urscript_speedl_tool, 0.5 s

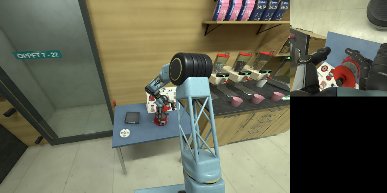R 219 643 679, 61 78 -14, -77 54 -35, 45, tips 0 -37 176, 30 123 158, 0 31 178, -30 123 158. Base. Head -6 35. Camera 926, 0 58 81, 100 0 0

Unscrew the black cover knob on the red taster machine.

speedl(in_tool([-0.055, 0.021, -0.005, -0.34, -0.02, 0.62]), a=5)
rq_move(183)
set_thumb([0.000, 0.004, 0.002])
set_index([0.000, 0.005, -0.004])
set_middle([0.000, 0.018, 0.004])
set_ring([0.000, 0.005, -0.004])
set_base([0.000, 0.000, 0.000])
set_head([0.00, 0.00])
